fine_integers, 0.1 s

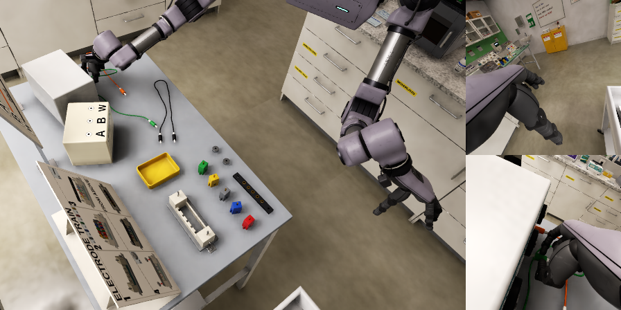R 383 -697 48, 27 2 -96, -39 -91 -12, 3, tips 17 32 108, 22 55 110, 5 45 64, -12 43 57, -28 40 52. L 513 424 324, 21 20 -96, 22 -96 -15, 96, tips 15 12 123, 26 -105 124, 5 -106 125, -16 -106 122, -40 -102 103. Base. Camera 1057 148 1012, -56 -18 -81, -47 87 13
38253,-69671,4831,-29768,6261,-3999,256,1664,3226,10829,2155,5495,11040,500,4470,6394,-1176,4302,5696,-2760,3957,5175,51250,42355,32374,-29253,-2985,-3435,9600,1501,1199,12308,2592,-10543,12444,500,-10619,12530,-1612,-10638,12167,-3973,-10203,10318,0,0,0

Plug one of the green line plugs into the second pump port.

39133,-69807,4830,-29745,6154,-3951,0,1853,3800,10572,2153,4927,10685,500,4468,6363,-1162,4255,5644,-2782,3949,5183,51271,42358,32388,-29257,-2985,-3437,9600,1500,1195,12310,2592,-10540,12445,500,-10616,12531,-1612,-10637,12167,-3972,-10201,10319,5,-1,2
